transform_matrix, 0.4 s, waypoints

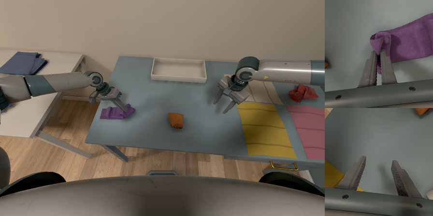R 503 -313 988, 1 0 -100, 84 55 1, 60. L 549 236 883, -11 -37 -92, 27 88 -39, 9. Base. Head 0 58. Camera 125 0 1581, 53 0 -85, 0 -100 0
right matrix: -0.545 0.838 0.006 0.503 0.838 0.545 0.001 -0.313 -0.003 0.006 -1.000 0.988; gripper: 0.060
left matrix: -0.957 0.270 -0.107 0.549 0.290 0.882 -0.371 0.236 -0.006 -0.386 -0.923 0.883; gripper: 0.009
base: 0.000 0.000 0.000
head: 0.000 1.011

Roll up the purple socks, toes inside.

right matrix: -0.545 0.838 0.007 0.503 0.838 0.545 0.002 -0.313 -0.002 0.007 -1.000 0.988
left matrix: -0.993 0.106 -0.059 0.552 0.121 0.834 -0.539 0.257 -0.008 -0.542 -0.841 0.872; gripper: 0.006
head: 0.002 1.011
